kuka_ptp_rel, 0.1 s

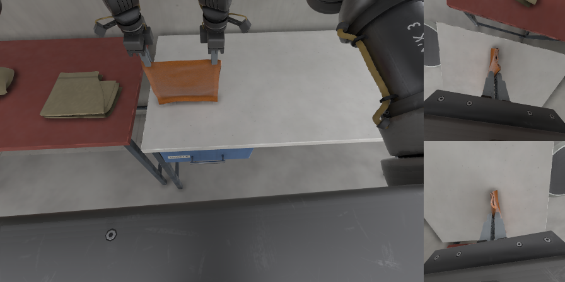R joints 108 -3 -117 60 -71 22 -115, 650 -53 1040, 13 0 -99, -99 2 -13, 4. L joints 108 14 -116 71 -71 18 56, 655 177 1040, 13 0 -99, 99 -3 13, 4. Torso joints 766. Base. Camera 115 -5 1442, 47 -4 -88, -7 -100 0

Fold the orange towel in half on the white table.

R: PTP_REL {A1 0.21, A2 1.08, A3 1.19, A4 3.25, A5 -0.44, A6 -0.97, A7 1.90}
R: GRIP(0.0)
L: PTP_REL {A1 0.46, A2 0.95, A3 0.15, A4 3.01, A5 0.00, A6 -0.22, A7 1.87}
L: GRIP(0.0)
